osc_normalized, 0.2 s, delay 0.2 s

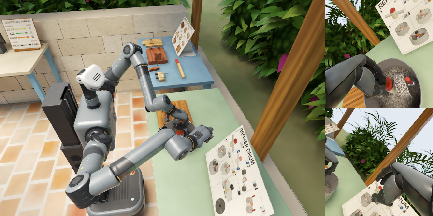R 568 -281 290, 41 29 -87, 71 50 50, 36, tips 17 20 123, 26 73 125, 6 73 125, -13 41 66. L 513 -61 140, -1 1 -100, -99 -11 1, 32, tips 17 -21 123, 25 -69 125, 6 -70 124, -13 -41 58. Base. Camera 325 -835 1011, 8 73 -67, 99 -13 -2

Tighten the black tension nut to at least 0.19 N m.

[0.000, 0.000, 0.000, 0.000, 0.000, 0.000, 0.25, 0.000, 0.000, 0.000, 0.000, 0.000, 0.000, 0.000, 0.000, 0.000, 0.000, 0.000, 0.000, -0.006, 0.001, 0.005, -0.005, -0.003, -0.546, 0.64, 0.000, 0.000, 0.000, 0.000, 0.000, 0.000, 0.000, 0.000, 0.000, 0.000, 0.000, 0.000, 0.000, 0.000, 0.000]
